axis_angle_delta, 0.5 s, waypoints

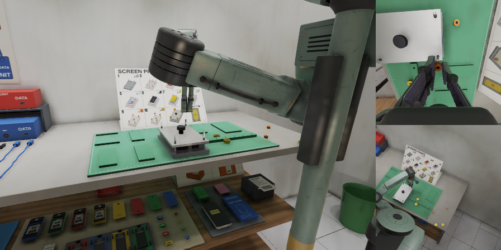R 618 201 126, 0 1 -100, 100 -4 0, 14. Base. Camera -124 464 284, 90 -33 -28, -34 -94 1

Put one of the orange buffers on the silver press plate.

position: -0.1 0.0 -1.3; rotation: -0.88 0.48 0.03 0.3; gripper: 0.9
base: 0.0 0.0 0.0
